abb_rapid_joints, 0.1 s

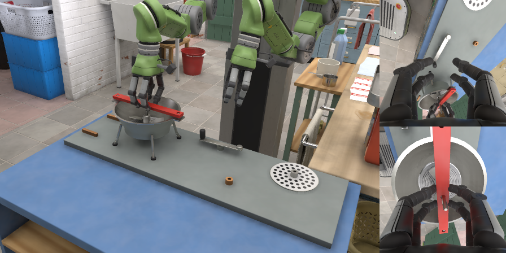R joints -10 -7 78 38 46 -131 58, 552 -121 146, 10 0 -99, 99 -1 10, 17, tips 18 -16 145, 18 17 145, -18 16 145, -18 -17 146. L joints -15 -36 72 90 125 142 -15, 441 103 179, 29 -7 -96, 87 44 23, 37, tips 19 27 147, 18 -26 147, -18 -26 146, -18 26 146. Torso joints 788. Base. Camera 1320 433 595, -77 -41 -48, -49 87 4
T_ROB_R: MoveAbsJ [-9.9,-6.6,78.3,38.0,46.2,-130.7,57.8], vmax, fine, tool0;
T_ROB_R: g_MoveTo 17.1;
T_ROB_R: Set_thumb [18.5,-16.4,145.4];
T_ROB_R: Set_index [18.4,16.7,145.2];
T_ROB_R: Set_middle [-18.4,16.5,145.1];
T_ROB_R: Set_ring [-18.4,-16.7,145.5];
T_ROB_L: MoveAbsJ [-14.9,-35.8,72.5,90.4,124.7,141.7,-15.1], vmax, fine, tool0;
T_ROB_L: g_MoveTo 36.9;
T_ROB_L: Set_thumb [18.6,26.5,146.8];
T_ROB_L: Set_index [18.4,-26.4,146.7];
T_ROB_L: Set_middle [-18.4,-26.1,146.3];
T_ROB_L: Set_ring [-18.4,26.1,146.3];
Set_torso [788.0];
Set_base [0.0,0.0,0.0];

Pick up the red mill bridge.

T_ROB_R: MoveAbsJ [-9.8,-6.6,77.6,38.3,45.7,-129.9,57.2], vmax, fine, tool0;
T_ROB_R: g_MoveTo 2.3;
T_ROB_R: Set_thumb [18.4,15.1,126.4];
T_ROB_R: Set_index [18.4,-26.3,117.2];
T_ROB_R: Set_middle [-18.4,-26.5,117.2];
T_ROB_R: Set_ring [-18.4,27.1,115.2];
T_ROB_L: g_MoveTo 37.1;
T_ROB_L: Set_thumb [18.7,26.6,146.8];
T_ROB_L: Set_index [18.4,-26.9,146.7];
T_ROB_L: Set_middle [-18.4,-25.6,146.3];
T_ROB_L: Set_ring [-18.4,26.2,146.2];
Set_base [0.1,0.0,0.0];
